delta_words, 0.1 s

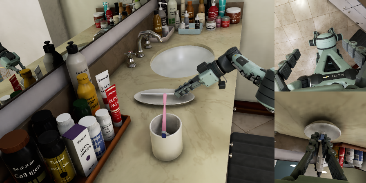R 105 523 804, -78 59 18, -22 1 -98, 10. L 397 310 -7, 0 100 0, -39 0 92, 116. Camera 559, -7 53 85, 99 13 0

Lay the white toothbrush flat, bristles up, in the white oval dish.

R down 8 away 1 close 10 L right 0
